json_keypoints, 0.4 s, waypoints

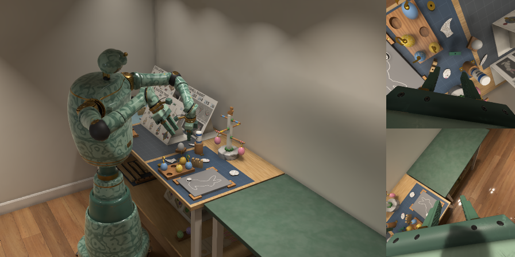R 486 -254 468, 61 -1 -80, -2 -100 -1, 46. L 440 247 189, -7 20 -98, -5 98 21, 50. Base. Camera 1007 -2051 1368, -21 88 -43, 97 23 0
{"right": {"points": [413.5, -253.0, 563.8, 486.8, -221.1, 468.5, 485.6, -286.8, 468.2]}, "left": {"points": [448.4, 223.0, 306.1, 438.2, 281.5, 196.1, 441.5, 213.0, 181.7]}, "base": [0.0, 0.0, 0.000]}

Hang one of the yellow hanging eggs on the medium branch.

{"right": {"points": [413.3, -253.1, 563.8, 486.7, -221.1, 468.5, 485.4, -286.8, 468.2]}, "left": {"points": [433.8, 166.8, 291.7, 440.3, 237.1, 188.0, 412.2, 172.6, 168.2]}}
